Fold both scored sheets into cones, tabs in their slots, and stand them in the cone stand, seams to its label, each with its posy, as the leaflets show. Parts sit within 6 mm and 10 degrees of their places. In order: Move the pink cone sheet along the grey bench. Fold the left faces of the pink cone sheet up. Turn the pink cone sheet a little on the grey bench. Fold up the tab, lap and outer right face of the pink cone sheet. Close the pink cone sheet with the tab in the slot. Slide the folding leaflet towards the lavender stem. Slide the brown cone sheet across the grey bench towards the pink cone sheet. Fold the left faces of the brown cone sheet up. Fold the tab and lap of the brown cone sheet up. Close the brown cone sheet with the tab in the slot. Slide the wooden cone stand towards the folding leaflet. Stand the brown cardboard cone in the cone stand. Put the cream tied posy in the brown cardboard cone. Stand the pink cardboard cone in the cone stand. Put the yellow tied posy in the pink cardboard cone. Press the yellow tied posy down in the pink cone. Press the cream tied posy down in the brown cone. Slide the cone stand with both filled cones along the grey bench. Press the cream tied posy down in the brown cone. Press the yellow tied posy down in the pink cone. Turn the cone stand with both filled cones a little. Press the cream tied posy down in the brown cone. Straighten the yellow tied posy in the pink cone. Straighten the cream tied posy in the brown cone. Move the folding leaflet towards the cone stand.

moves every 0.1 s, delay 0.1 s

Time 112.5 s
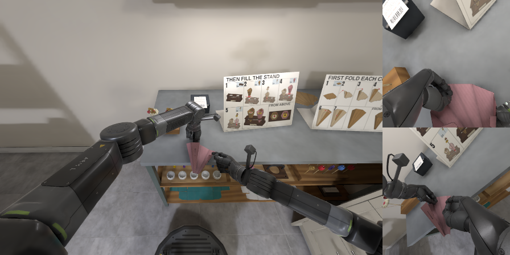C547 R521638328410534527542554573000t533578595i529610621m505540564r490538558l478538555e616603251 L507653360497584446495446416000t514462623i523453624m505453624r490459561l478460555e452580312 E500547

R501494500 Lm500497501
R506494498
R514499494
R517512499
R514527512
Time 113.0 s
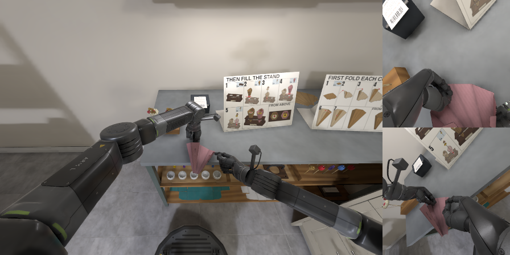C547 R525638327410534527542554573000t533578595i529610621m505540564r490538558l478538555e619600248 L507653360497584446495446416000t514462623i523453624m505453623r490459561l478460555e452580312 E500547

R508530517
R502518511
hold
Lt501497499
hold
R499496498
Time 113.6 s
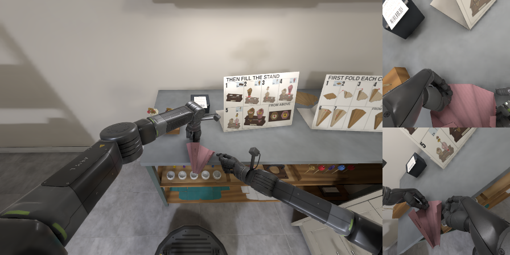C547 R528646331410534526542554573000t533578595i529610621m505540564r490538558l478538555e617602249 L507653360497584446495446416000t514462623i523453624m505453623r490459561l478460555e452580312 E500547

R496482490e506493498
R493468482e509489497
R487469487
R483481497
R482493504
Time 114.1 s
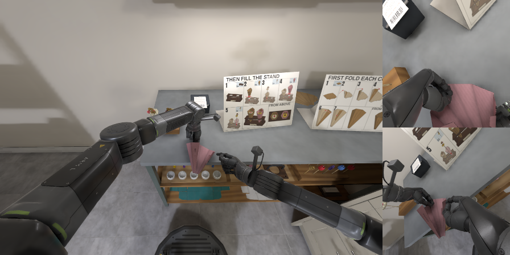C547 R524636327410534527542554573000t533578595i529610621m505540564r490538558l478538555e618601250 L507653360497584446495446416000t514462623i523453624m505453623r490459561l478460555e451580312 E500547

R485501504
R491505502
R497505500
R501504499
R503503498
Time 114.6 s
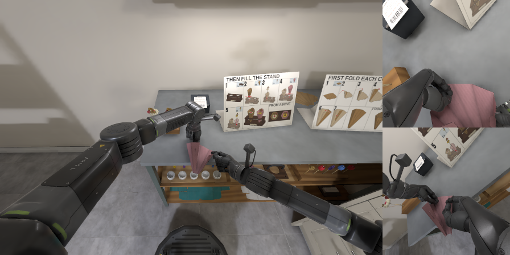C547 R520637328410534527542554573000t533578595i529610621m505540564r490538558l478538555e615604251 L507653360497584446495446416000t514462623i523453624m505453623r490459561l478460555e452580312 E500547

R504503497
R503504497
hold
R500500499
R501496500
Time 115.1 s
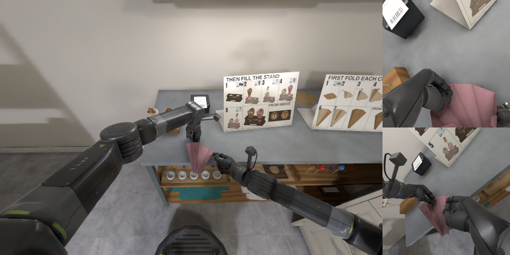C547 R521639327410534527542554573000t533578595i529610621m505540564r490538558l478538555e616603250 L507653360497584446495446416000t514462623i523453624m505453623r490459561l478460555e452580312 E500547

R503493499
R510495496
R516503495
R514518506
R507528518e495504508
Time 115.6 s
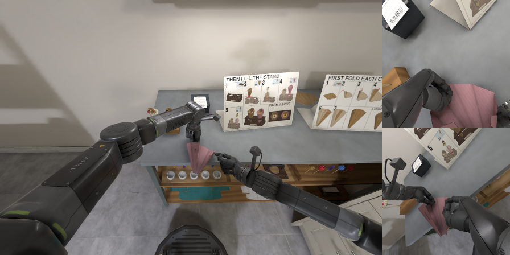C547 R526639326410534527542554573000t533578595i529610621m505540564r490538558l478538555e619600247 L507653360497584446495446416000t514462623i523453624m505453623r490459561l478460555e452580312 E500547

R502521517
R500509507
Lm500498502
hold
hold
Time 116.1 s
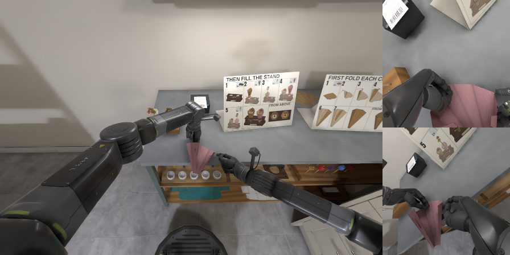C547 R527646331410534526542554573000t533578595i529610621m505540564r490538558l478538555e618601250 L507653360497584446495446416000t514462623i523453624m505453624r490459561l478460555e452580312 E500547

R497482489 Lm500498501
R494468481 Lt500496500
R489469486
R484481497 Lt500496499
R483492504
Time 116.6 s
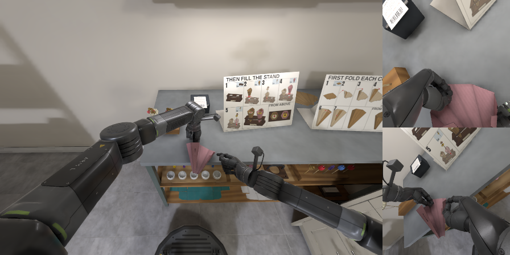C547 R525636326410534527542554573000t533578595i529610621m505540564r490538558l478538555e619600249 L507653360497584446495446416000t514461624i523453624m505453624r490459561l478460555e451580312 E500547

R485500504
R491505502
R497505500
R501505498
R503504497
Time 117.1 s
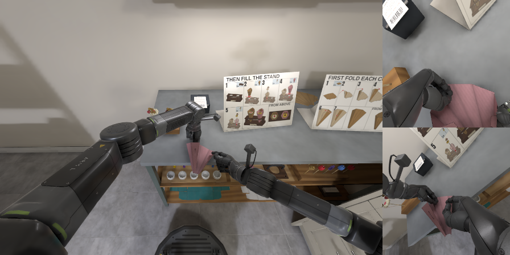C547 R520637328410534527542554573000t533578595i529610621m505540564r490538558l478538555e616604250 L507653360497584446495446416000t514462623i523453624m505453624r490459561l478460555e452580312 E500547

R504504497
R504504498
R503505498
R503505498
hold
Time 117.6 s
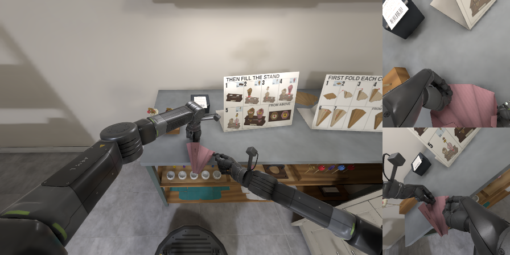C547 R522640327410534526542554573000t533578595i529610621m505540564r490538558l478538555e617603248 L507653360497584446495446416000t514462623i523453624m505453624r490459561l478460555e452580312 E500547

R500499499
R498494500
R498490501e503495506
R504489499
R512495498
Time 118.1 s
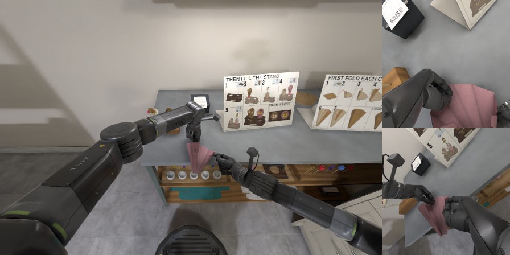C547 R523638327410534527542554573000t533578595i529610621m505540564r490538558l478538555e618601249 L507653360497584446495446416000t514462623i523453624m505453624r490459561l478460555e452580312 E500547

R514513507
R511530516
R505525514
hold
hold
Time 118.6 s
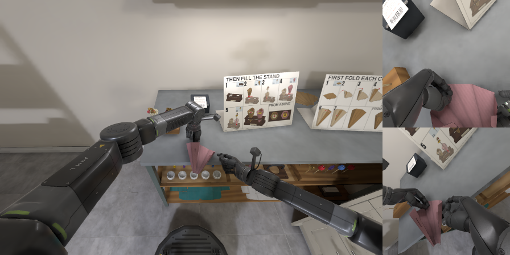C547 R528646331410534526542554573000t533578595i529610621m505540564r490538558l478538555e618601249 L507653360497584446495446416000t514462623i523453624m505453624r490459561l478460555e451580311 E500547

R499499499 Lm500497501
hold
R497493495499500499500
R492483488499500497500
R489475482499500495500
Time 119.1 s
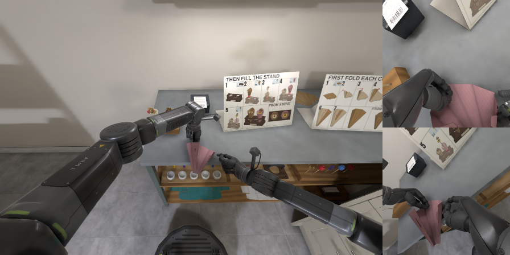C547 R527643329410536526543554573000t533578595i529610621m505540564r490538558l478538555e618601249 L507653360497584446495446416000t514462623i523453624m505453623r490459561l478460555e451580312 E500547

R487472479499500495500e503495502
R485473485498498494500
R481477498496495492500
R477481507494493490500 L498504498
R476481510494492489500
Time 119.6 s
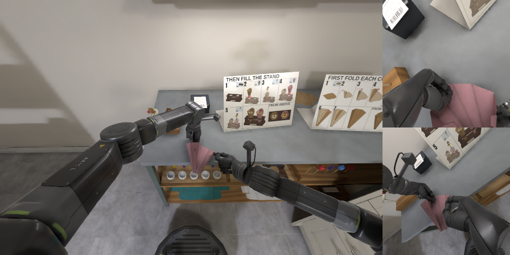C547 R519632325414548520546552572000t533578595i529610621m505540564r490538558l478538555e616600258 L507653360497584446495446416000t514461623i523453624m505453623r490459561l478460555e452580312 E500547

R468485512494491486500
R456491517494492483500e450508561
R452497516496494485500e445508555
R464502513
R481507508
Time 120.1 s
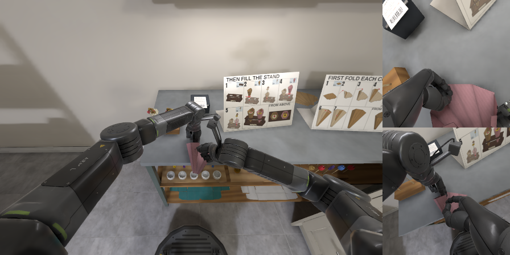C547 R501629331426567506548548573000t533578595i529610621m505540564r490538558l478538555e596604282 L508653360497584446495446416000t514462623i523454624m505454623r490459561l478460555e452580311 E500547

R494508506
R500508504500500500500
R501507504
R500505502
R500502501
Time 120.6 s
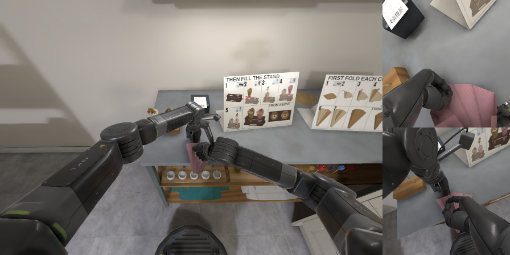C547 R500633334426567506548548573000t533578595i529609621m505540564r490538558l478538555e594605282 L507653360497584446495446416000t514462623i523454624m505453623r490459561l478460555e452580311 E500547

R500499499
R499496498
R499494497 Lt501497499
R498494496
R499494496
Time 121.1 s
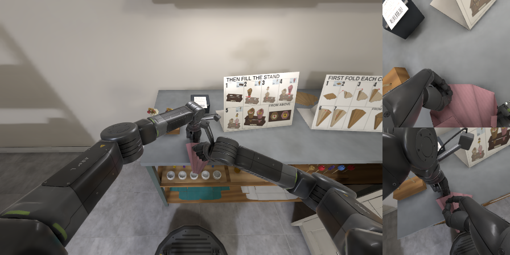C547 R500632333426567506549548573000t533578595i529609621m505540564r490538558l478538555e594605282 L507653360497584446495446416000t514462623i523454624m505453623r490459561l478460555e452580311 E500547

R500493495
R507491493
R517490490
R526493488500501502500e528491485
R530499487501502506500e536491473
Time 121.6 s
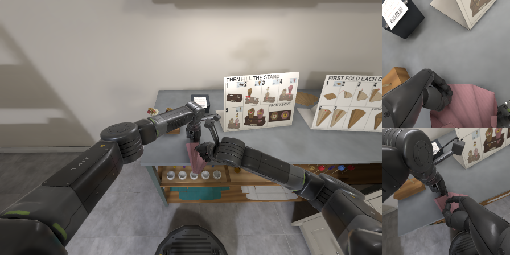C547 R506628330425566506549548573000t533578595i529609621m505540564r490538558l478538555e600603279 L507653360497584446495446416000t514462623i523454624m505454623r490459561l478460555e452580311 E500547

R531504486502502508500e539491464
R531505486503503509500e538488460
R528509488503504510500
R522515490505506511500
R518520491506508511500
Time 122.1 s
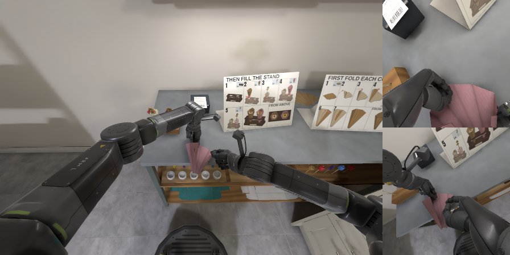C547 R520632324416552515545552573000t533578595i529609621m505540564r490538558l478538555e617598260 L507653360497584446495446416000t514462623i523454624m505454623r490459561l478460555e452580311 E500547

R517522491506509512500
R515521498506507512500
R510520509505503512500
R507520519504501512500
R505520523503500512500
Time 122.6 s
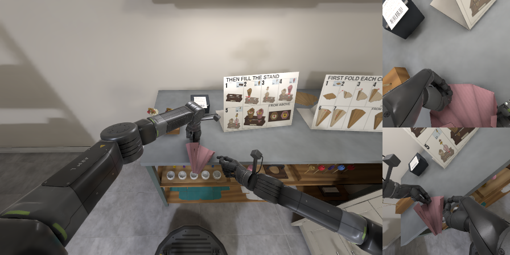C547 R527642326409532526541554574000t533578595i529609621m505540564r490538558l478538555e619600247 L507653360497584446495446416000t514462623i523453624m505453623r490459561l478460555e452580312 E500547

R505516518502500509500
R502507509
R500501502
hold
hold
R494488492499500495500
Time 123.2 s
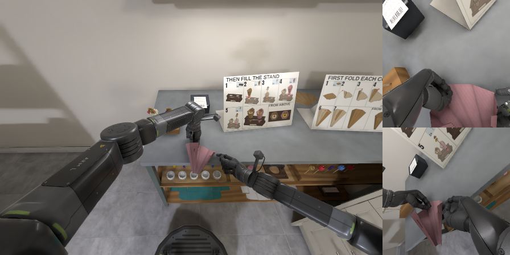C547 R528646331407524527536556575000t533578595i529609621m505540564r490538558l478538555e618602247 L507653360497584446495446416000t514462623i523454624m505453623r490459561l478460555e452580312 E500547

R490476484498500491500e506492504
R487470480497500488500e506491508
R486471482496499488500
R483475492496496488500
R479479503495493488500
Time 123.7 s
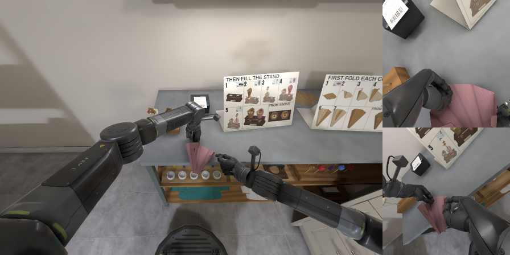C547 R522634324413542524545552572000t533578595i529609621m505540564r490538558l478538555e619599252 L507653360497584446495446416000t514462623i523453624m505453623r490459561l478460555e452580312 E500547

R476481509494492489500
R475482510494492489500 Lt501496499
R472488510495493489500
R468494510496495489500e466506542 Lm500497501
R466497511497496490500
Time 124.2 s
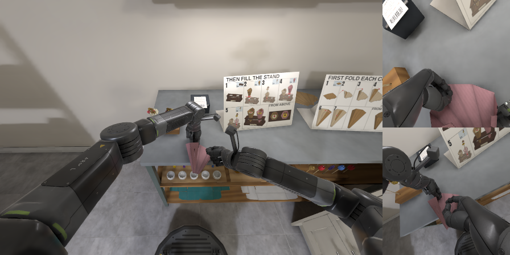C547 R510628328420560509546551573000t533578595i529609621m505540564r490538558l478538555e606602273 L507653360497584446495446416000t514462623i523454624m505453623r490459561l478460555e452580311 E500547

R467498511498497491500
R472502509499498494500
R480505506
R489507505500500499500
R497506504
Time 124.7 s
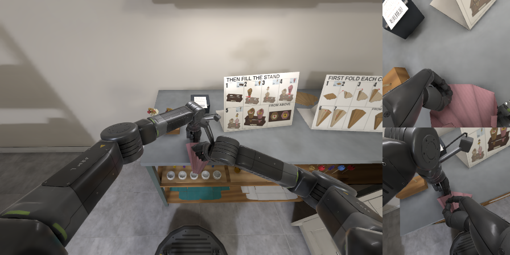C547 R498630332426567505548548573000t533578595i529609621m505540564r490538558l478538555e593605284 L507653360497584446495446416000t514462623i523454624m505454623r490459561l478460555e452580311 E500547

R503505503
R506503501
R506502501
R506502501
R506503501
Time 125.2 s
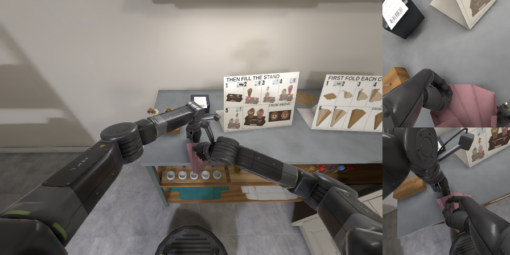C547 R501633334426567505548548573000t533578595i529609621m505540564r490538558l478538555e595604282 L507653360497584446495446416000t514462623i523454624m505454623r490459561l478460555e452580311 E500547

R506502500
R502499499
R497497498
R494496498
R494495498
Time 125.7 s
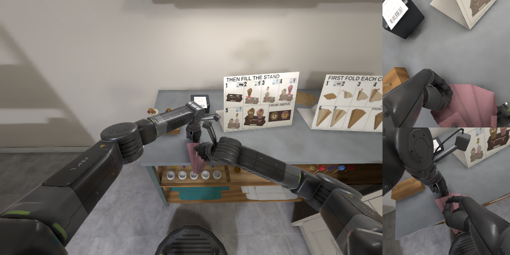C547 R502633334426567505548548573000t533578595i529609621m505540564r490538558l478538555e596604282 L507653360497584446495446416000t514462623i523454624m505454623r490459561l478460555e452580311 E500547

R496495497
R497495497e500497504
R498494496
R501493496
R510492492
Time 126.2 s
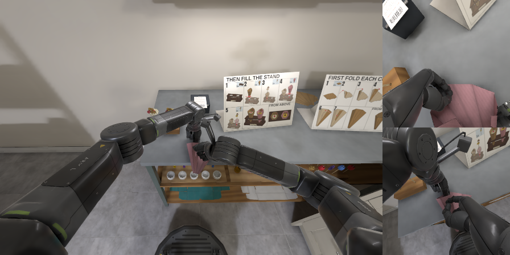C547 R501630332426567505548548573000t533578595i529609621m505540564r490538558l478538555e595603283 L507653360497584446495446416000t514462623i523454624m505454623r490459561l478460555e452580311 E500547

R520492489
R527496487501501504500 Lt500497499
R531501487502502508500
R532505487502503510500
R531507487503504510500e536486461
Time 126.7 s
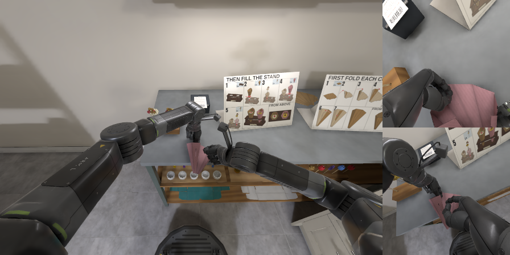C547 R514629327420560509546551573000t533578595i529609621m505540564r490538558l478538555e610600270 L507653360497584446495446416000t514462623i523454624m505454623r490459561l478460555e452580311 E500547

R525512489504505510500e529489461
R520517491505507511500e521496460
R517521492506508511500e514502460 Lm501498502
R516522493506508511500e510503463
R512520503505505512500e505503475
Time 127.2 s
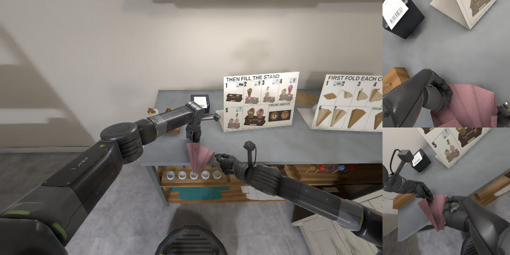C547 R525637323413543523545552573000t533578595i529609621m505540564r490538558l478538555e620598251 L507653360497584446495446416000t514462623i523454624m506454623r490459561l478460555e452580312 E500547

R508520514504502512500
R506520522503501512500
R505519521503500511500
R504511514502500507500 Lm500497501
R501504505
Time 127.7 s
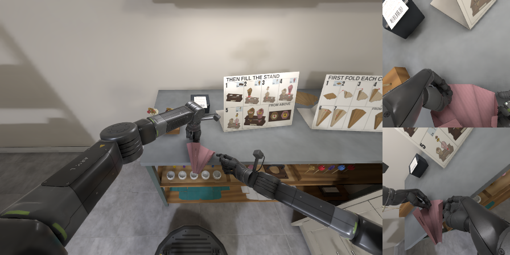C547 R528646331407524526535556575000t533578595i529609621m505540564r490538558l478538555e618601248 L507653360497584446495446416000t514462623i523454624m506454623r490459561l478460555e452580311 E500547

hold
hold
hold
R489501503
R479503507
R473503507
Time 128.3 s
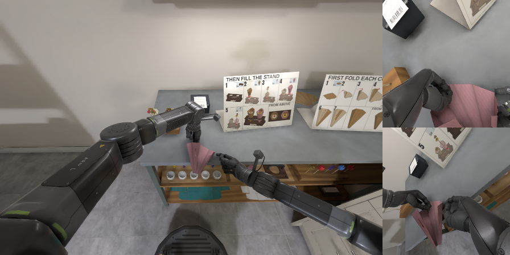C547 R526646332407524526535556575000t533578595i529609621m505540564r490538558l478538555e615605250 L507653360497584446495446416000t514462623i523454624m506454623r490459561l478460555e451580312 E500547

R475501505
R478499504
R483497503e489508508
R486494502e493504507 Lt501497499
R487491502500499499500i501499501e495501509
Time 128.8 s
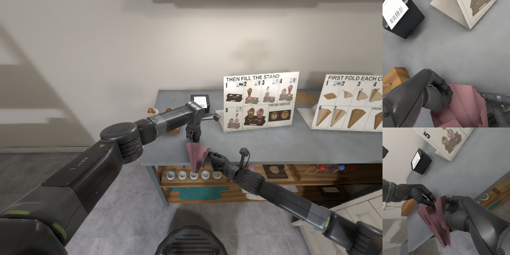C547 R516647335407524527536556575000t533578595i528611621m505540564r490538558l478538555e609610253 L507653360497584446496446416000t514462623i523454624m506454623r490459561l478460555e451580312 E500547

R489489501498497495500e500493517
R492487500496495490500i502498501
R494485499494494487500
R495485498495494487500
R497489498497496491500
